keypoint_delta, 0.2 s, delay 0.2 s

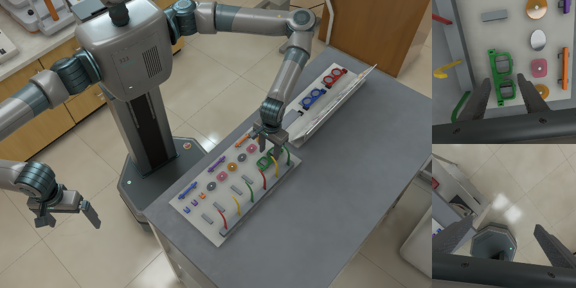R -491 1050 479, 0 100 0, -100 0 6, 128. L 122 1269 847, 0 100 0, -72 0 69, 55. Base. Camera 1316, -5 81 58, 100 7 0

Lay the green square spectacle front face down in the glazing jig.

R500500500 L502519499496499503503500497 B500500500
